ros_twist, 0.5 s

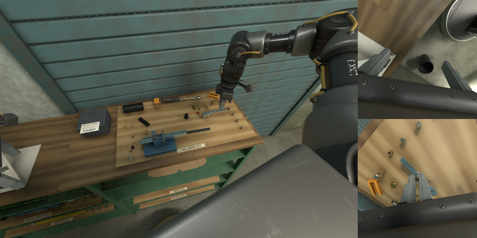R 483 -454 87, 1 -1 -100, -79 62 -1, 9. L 469 303 191, 0 0 -100, -97 -23 0, 110. Base. Head -27 50. Camera 119 -35 593, 57 -29 -77, -45 -89 0

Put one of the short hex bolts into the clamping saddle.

right_twist: {linear: {x: -0.037, y: 0.252, z: 0.048}, angular: {x: -0.01, y: 0.01, z: 1.33}}
right_gripper: {position: 0.000}
left_twist: {linear: {x: 0.000, y: 0.000, z: 0.000}, angular: {x: 0.00, y: 0.00, z: 0.00}}
left_gripper: {position: 0.110}
cmd_vel: {linear: {x: 0.000, y: 0.000}, angular: {z: 0.000}}
head: {pan: 0.00, tilt: 0.00}
